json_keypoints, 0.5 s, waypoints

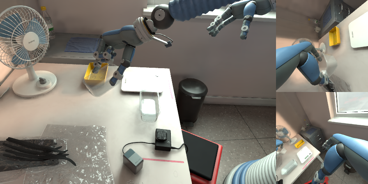R 673 -17 278, 0 73 -68, 96 -20 -21, 154, tips 26 -17 196, 37 167 199, 7 168 200, -22 168 194. L 879 586 195, -5 67 -74, -100 -1 5, 57, tips 27 -17 198, 26 -129 200, 11 -71 104, -19 -68 92. Camera 342 956 672, 51 -55 -66, -70 -71 5
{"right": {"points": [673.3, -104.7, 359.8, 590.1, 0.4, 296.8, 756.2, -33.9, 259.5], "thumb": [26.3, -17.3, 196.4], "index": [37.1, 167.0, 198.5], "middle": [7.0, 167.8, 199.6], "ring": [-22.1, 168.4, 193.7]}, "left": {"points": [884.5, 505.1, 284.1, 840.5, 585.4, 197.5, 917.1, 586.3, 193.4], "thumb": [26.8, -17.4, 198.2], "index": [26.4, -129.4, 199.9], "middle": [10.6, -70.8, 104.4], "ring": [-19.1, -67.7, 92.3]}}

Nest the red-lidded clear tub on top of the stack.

{"right": {"points": [673.1, -105.9, 359.1, 590.1, -0.7, 296.0, 756.2, -35.0, 259.0]}, "left": {"points": [838.0, 429.5, 265.8, 754.9, 470.0, 183.3, 803.3, 507.0, 175.5], "thumb": [26.7, -22.4, 198.1], "index": [26.7, -124.2, 199.8], "middle": [10.6, -70.3, 104.9], "ring": [-19.2, -67.8, 92.2]}}
